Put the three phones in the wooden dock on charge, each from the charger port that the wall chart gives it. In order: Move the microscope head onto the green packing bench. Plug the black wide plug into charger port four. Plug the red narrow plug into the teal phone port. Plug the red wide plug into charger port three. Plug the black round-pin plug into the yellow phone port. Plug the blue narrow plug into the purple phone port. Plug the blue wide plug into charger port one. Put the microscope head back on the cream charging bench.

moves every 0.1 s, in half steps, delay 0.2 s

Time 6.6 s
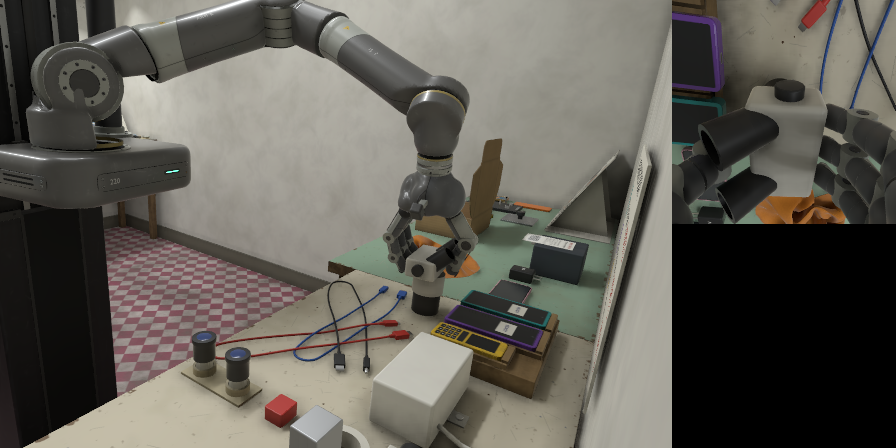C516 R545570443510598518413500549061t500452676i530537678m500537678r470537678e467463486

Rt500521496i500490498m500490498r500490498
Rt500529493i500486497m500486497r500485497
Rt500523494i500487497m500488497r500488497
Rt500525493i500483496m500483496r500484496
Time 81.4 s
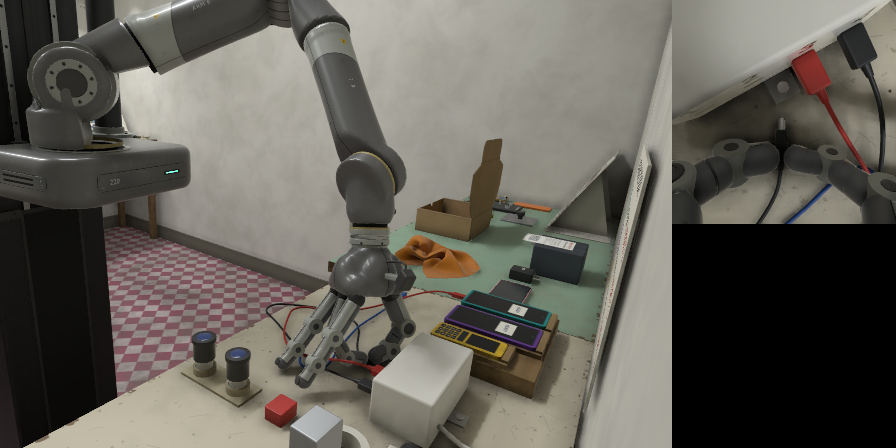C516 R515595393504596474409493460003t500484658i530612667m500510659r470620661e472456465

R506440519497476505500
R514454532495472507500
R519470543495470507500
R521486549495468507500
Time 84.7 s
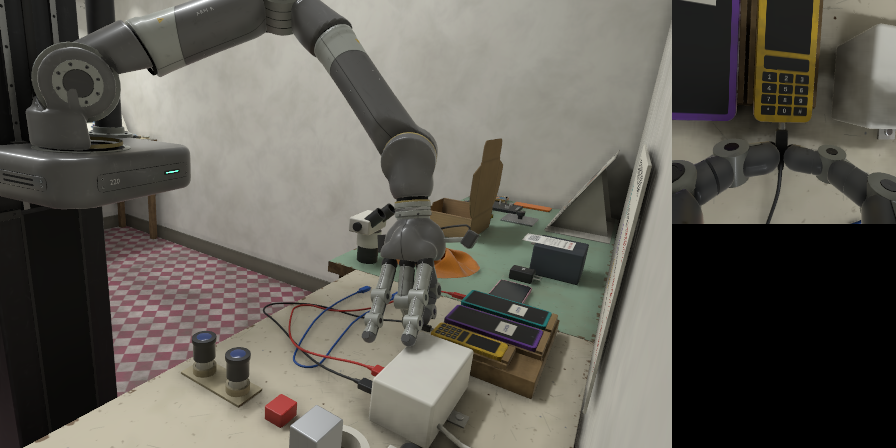C516 R537587410512594469446480418003t500484658i530619662m500510660r470620661e469458476

R510500493
R512500494
R513500492
R513500492
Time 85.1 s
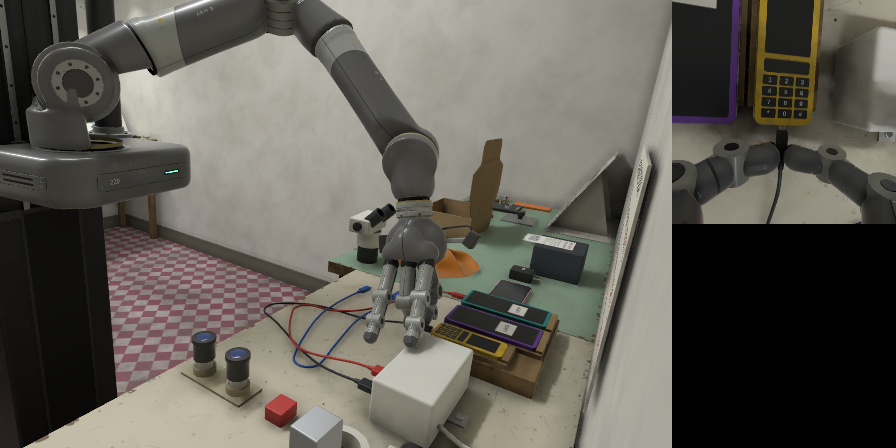C516 R538587410511594469446480418003t500484658i530618662m500510660r470620661e469458476

R510500493
hold
hold
R510500493
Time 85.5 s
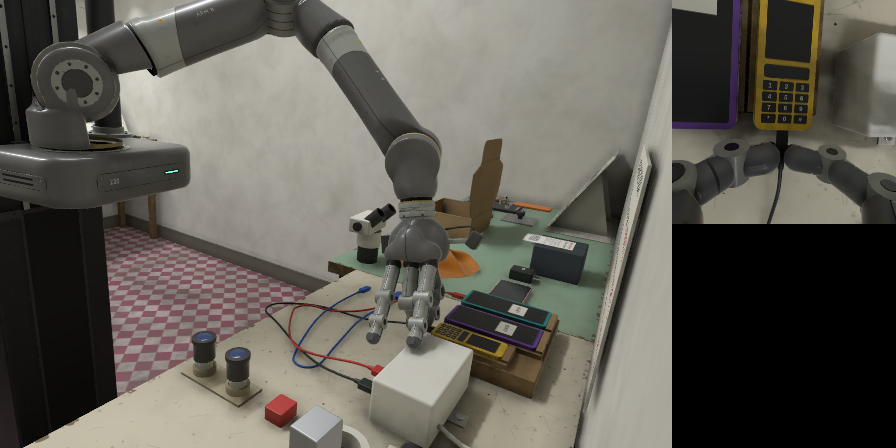C516 R539587409511594469446480418003t500484658i530618662m500510660r470620661e470459475

R513500492
R514500490
R514500490
hold
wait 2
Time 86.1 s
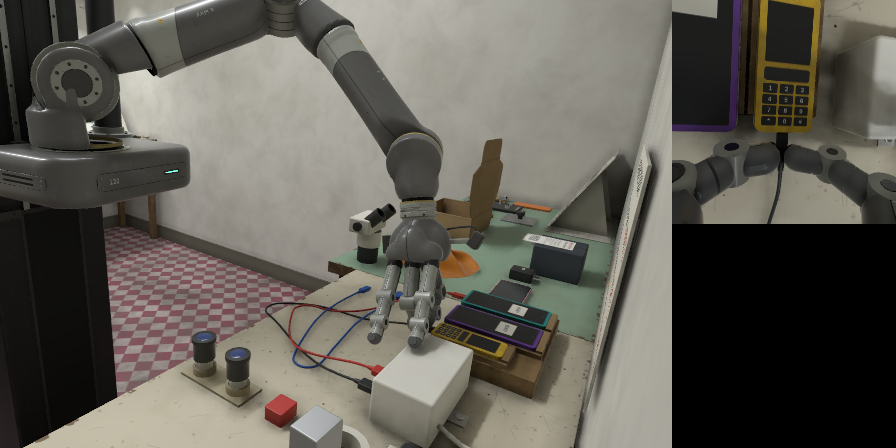C516 R539587409511595469446480418003t500484658i530618663m500510660r470620661e470459475

R507502493t500512492i500504496m500482489r500502498
R503502495t500504498i500502499m500493497r500501499
R501502498t500499500i500501500m500501500r500501500
R501498498t500498500m500502500r500501499
R500482500t500496500m500504500
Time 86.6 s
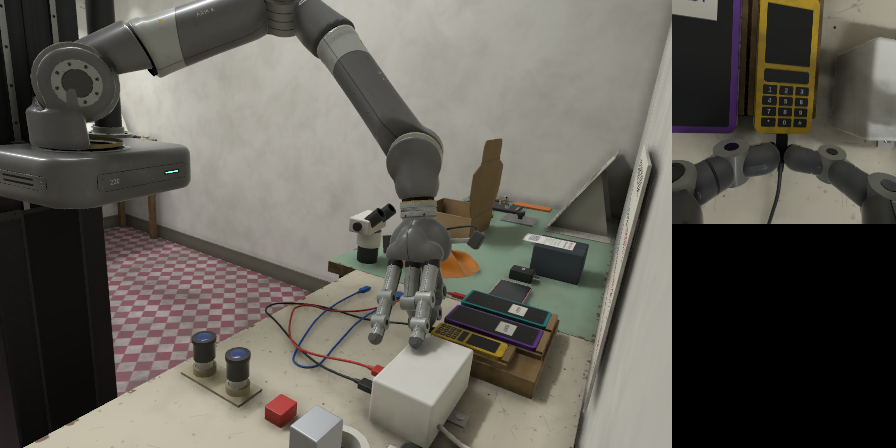C516 R539587409512594469446480418003t500484658i530618663m500510660r470619662e470459475

R498464503500502500500t500495500m500505500
R493454510503508495500i500503497m500506500r500503498
R490454517508516489500t500499500i500505495r500503497
R487464525510522485500r500503497
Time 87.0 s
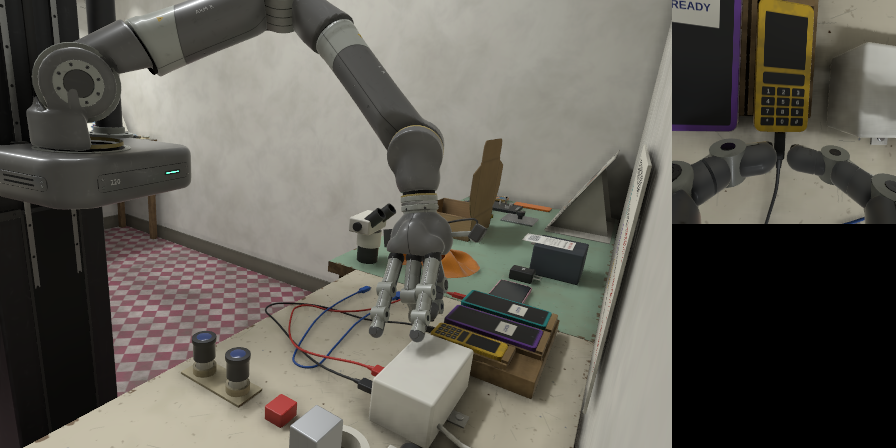C516 R539583409512594469445480419009t500481658i530618663m500513660r470620661e468456476

R484476530512526484500i500508493r500503498
R484486533514526483500i500507494
R484494530516526484500
R485498528515526486500i500504496
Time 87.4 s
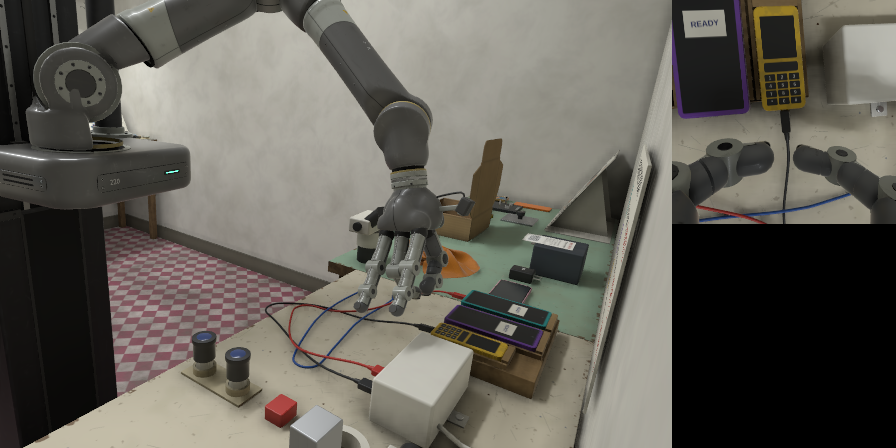C516 R537575415518595474432493427014t500480658i530618663m500518660r470621661e461447477

R486500530516526487500
R486500530518526488500i500503497
R485500524520526489500i500503497
R487500525520526489500
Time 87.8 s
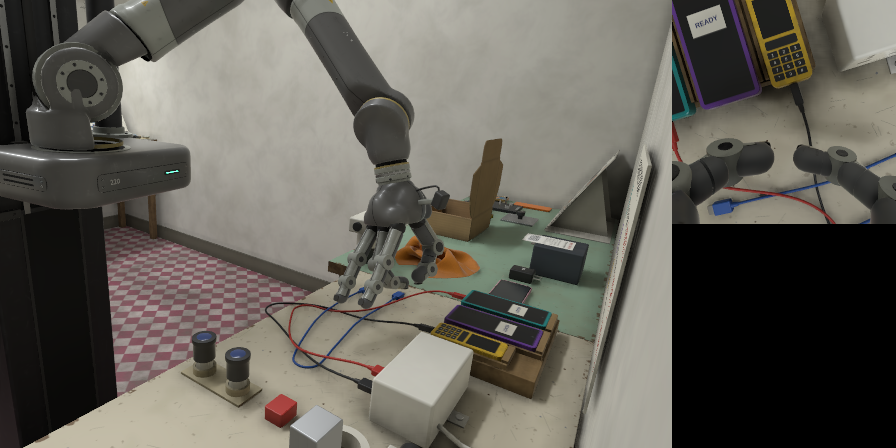C516 R534574422524595481418509443014t500480658i530622660m500518660r470624657e457441476

R487498525520526492500
R487500525521526495500
R487500525521526495500i500503497
R488500524522526496500
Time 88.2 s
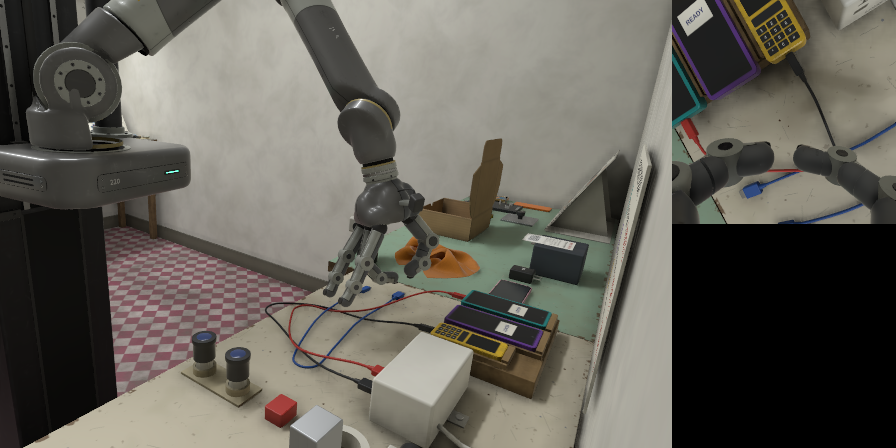C516 R531574428529595489410523464014t500480658i530621660m500518660r470624657e454436471

R487500525524526497500
R488500524523526499500i500503497
R488498524522526501500
R487500525522526503500i500503497
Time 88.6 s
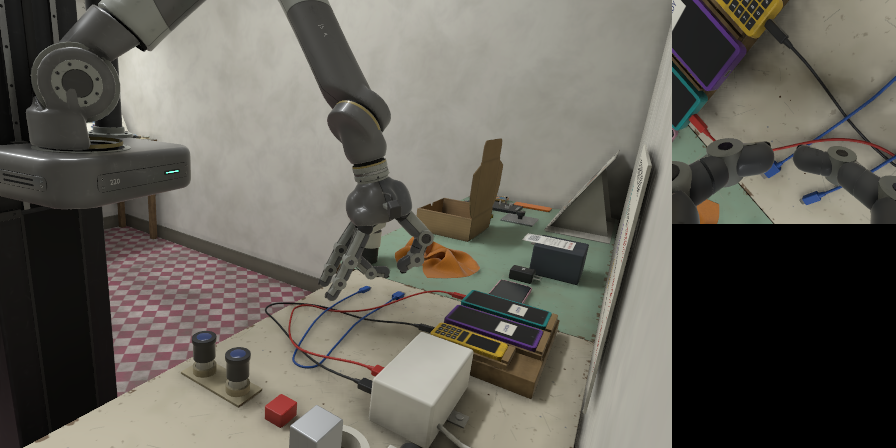C516 R528574434531595499406531488014t500480658i530620661m500518660r470624657e453432466

R488500524521526505500i500503497
R490500525521526505500i500503497
R489500526523526506500i500503497
R487500525521526508500i500504497
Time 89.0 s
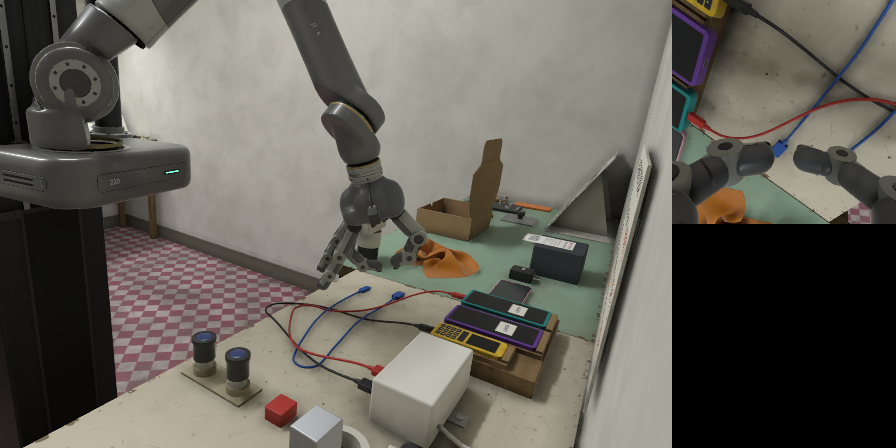C516 R526574439530595508405529513014t500480658i530618663m500518660r470624657e452430463

R486500527519524511500
R485500528519524511500
R488500528518526513500i500505496
R488502528518526515500i500505496
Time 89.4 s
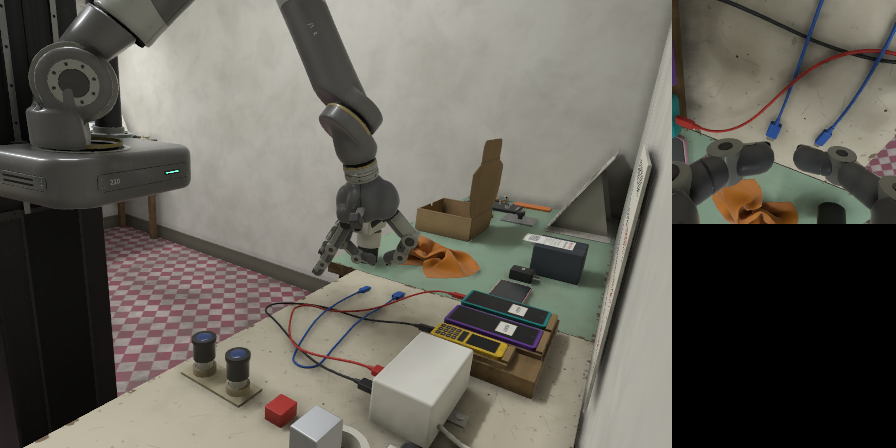C516 R523574446528595517409520537014t500480658i530618663m500518660r470624657e451429461

R485506531518526515500i500504496
R485512531516526516500
R485520531514524515500i500503497
R490532525511516513500i500503497
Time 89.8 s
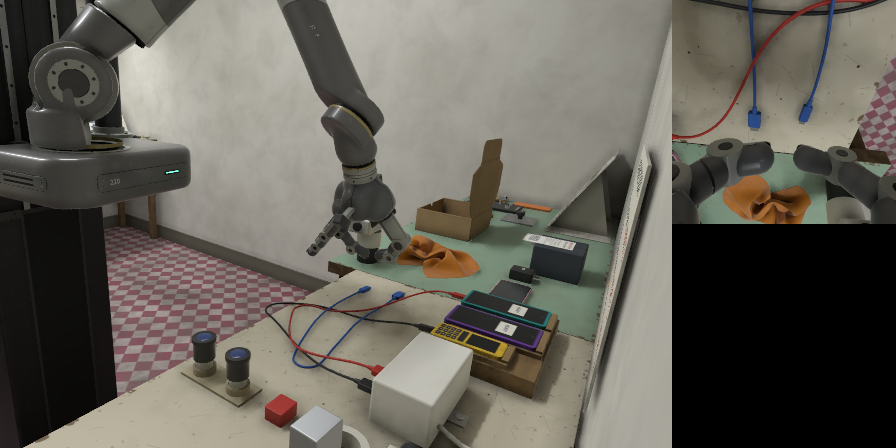C516 R520575453522594525418504557014t500480658i530623659m500518660r470624657e452430461

R494542515507508507500
R497540508
R498530503
R499514502i500503497
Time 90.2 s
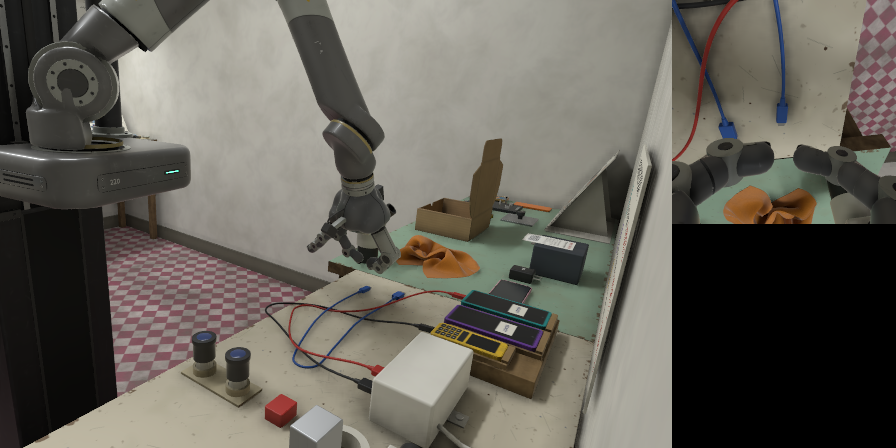C516 R517582459517594530426492567014t500480658i530621660m500518660r470624657e457434462

R498504499500500500500
hold
Ri500503497
R500502500
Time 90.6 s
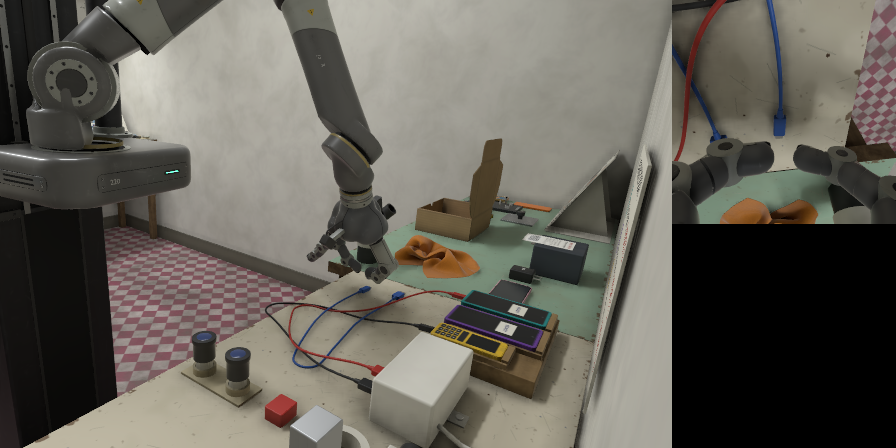C516 R517586459517594531426491567014t500480658i530620662m500518660r470624657e459437461

R500512500i500503497
R500524500500502500500i500503497
R501530498i500503497
R500530500i500503497
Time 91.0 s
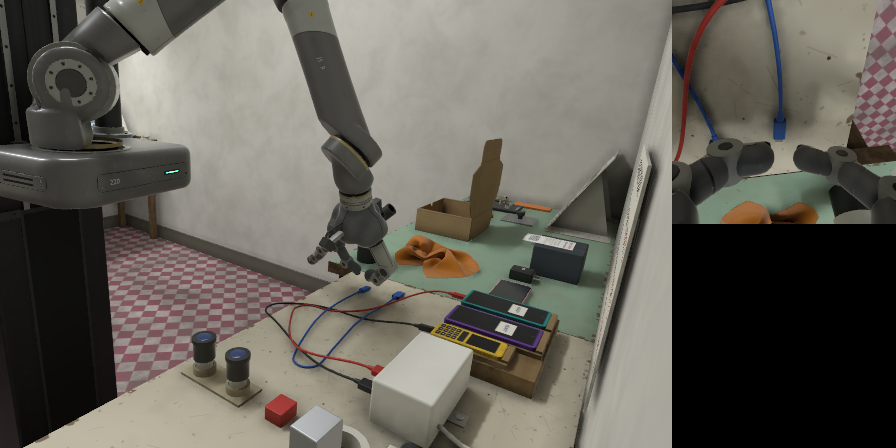C516 R517588459517594531427491567014t500480658i530618663m500518660r470624657e460438461

R500524500i500504496
R501518498
Ri500506495
hold
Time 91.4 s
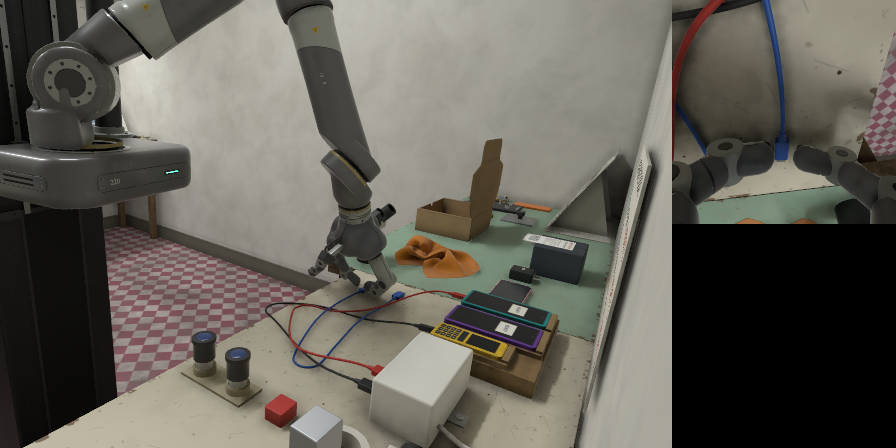C516 R517594459517594530427491568014t500480658i530615665m500518660r470624657e464442461

R499500502
Ri500505496
Ri500505496
Ri500505496
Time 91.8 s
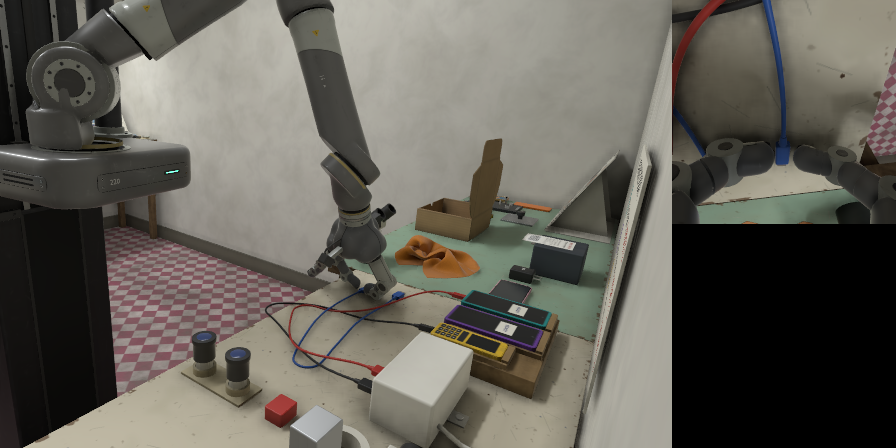C516 R517594459518594531427492568014t500480658i530618663m500518660r470624657e465443461

Rt500505500i500504496m500495500
Ri500503497
hold
Rt500504500m500495500
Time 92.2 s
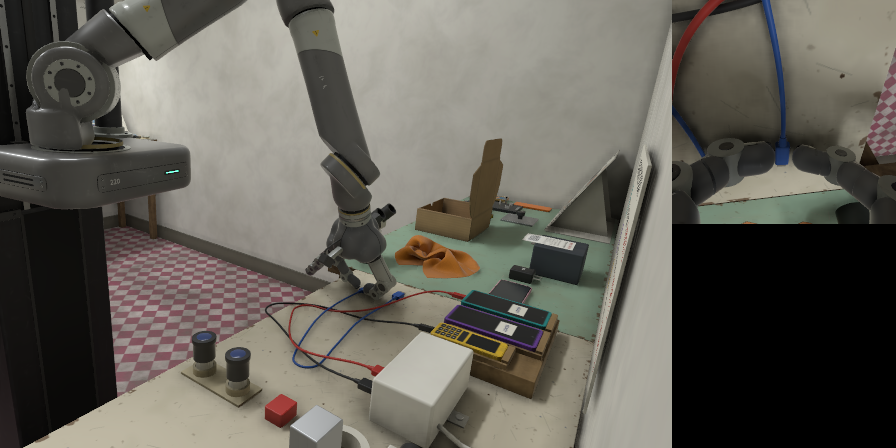C516 R517595459517594531427492568011t500482658i530623659m500516660r470624657e465443461

Rt500499500m500499500
Rt500501498i500498502m500495497r500498502
R500500500i500496504r500496504
Rt500503499i500494505m500495498r500494505
Rt500504499i500496503m500495498
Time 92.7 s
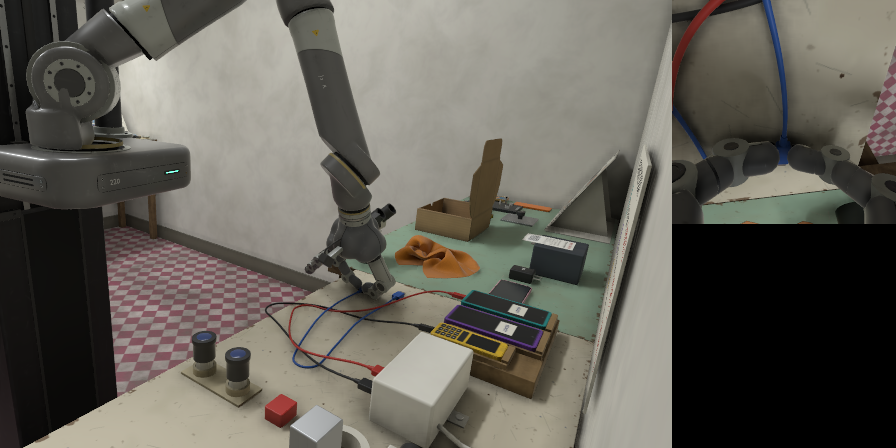C516 R517594459518594531427492568005t500484658i530624657m500513660r470624657e464443461

Rt500505498i500498502m500494497
Ri500494504m500493497r500494505
Rt500505497i500492506m500492496r500492506
Rm500491496
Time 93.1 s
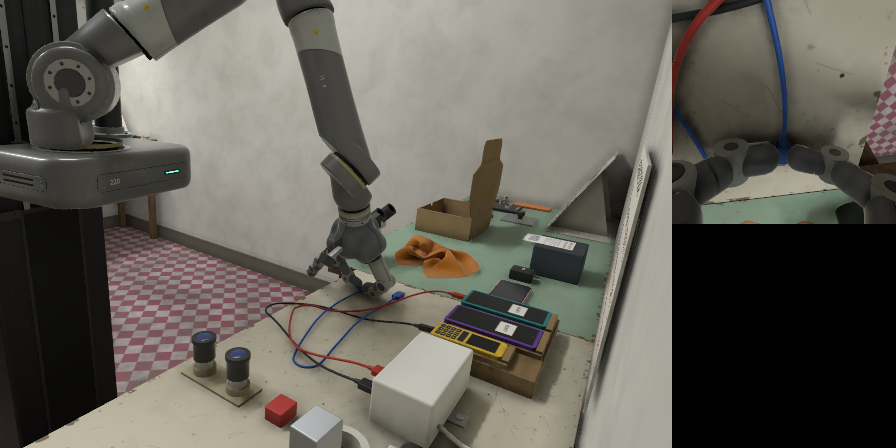C516 R517594459518594530427492568005t500484658i530619662m500512660r470618662e464443461

Rt500503499i500501500m500496498r500499500
Rt500501500i500506496m500500499r500506496
Rt500498500i500505496m500502500
hold
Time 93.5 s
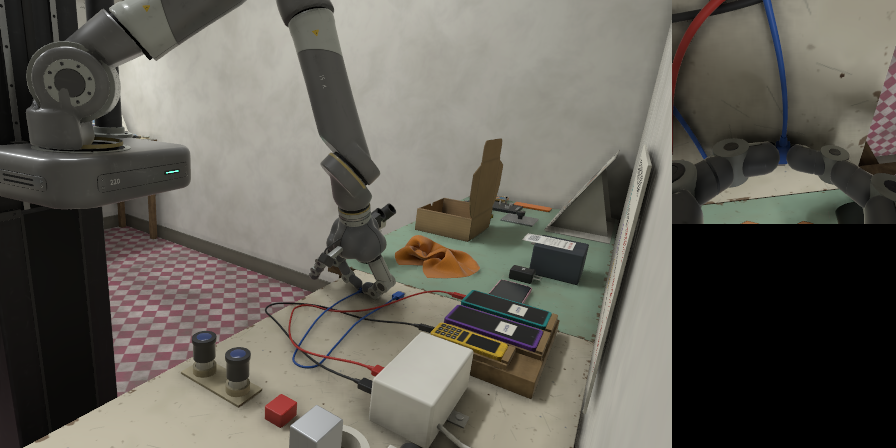C516 R517594459518594531427492568005t500484658i530613667m500512660r470611668e464443461

Rm500502500
Ri500503497m500502500r500502498
Ri500505496r500504496
R500498500i500506495r500505496
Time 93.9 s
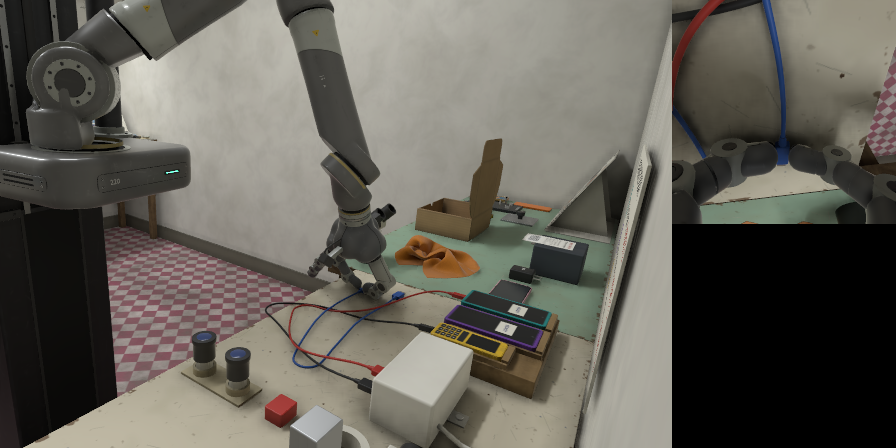C516 R517594459517594531427492568008t500482658i530617663m500514660r470618663e464443461

Rr500503497
Ri500503498r500503497
Rr500505496
Rr500510491
